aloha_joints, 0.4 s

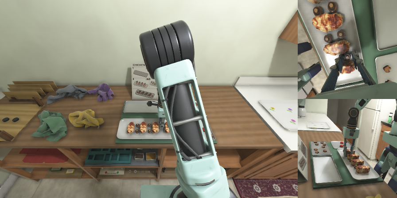R joints -30 35 -27 117 28 34 73, 457 56 925, 0 0 -100, 100 1 0, 31. Torso joints 427. Base. Camera 3 135 1569, 73 0 -68, 1 -100 0
[-0.523, 0.619, -0.473, 2.039, 0.493, 0.593, 1.274, 0.23, 0.427, 0.000, 0.000, 0.000]

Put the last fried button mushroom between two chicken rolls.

[-0.507, 0.479, -0.561, 2.076, 0.398, 0.689, 1.249, 0.26, 0.427, 0.000, 0.000, 0.000]
